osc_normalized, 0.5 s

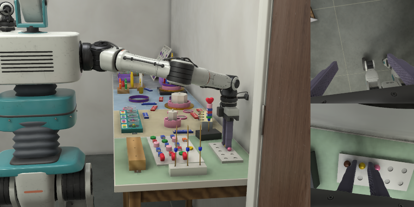R 65 -744 26, 0 0 -100, -100 1 0, 28. L 406 172 312, 0 0 -100, 0 -100 0, 128. Base. Camera -1308 -262 556, 96 -13 -24, -13 -99 0

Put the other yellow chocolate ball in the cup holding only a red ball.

[-0.001, 0.001, -0.002, 0.000, 0.000, 0.000, 0.78, 0.000, 0.000, 0.000, 0.000, 0.000, 0.000, -1.00, 0.000, 0.000, 0.000]
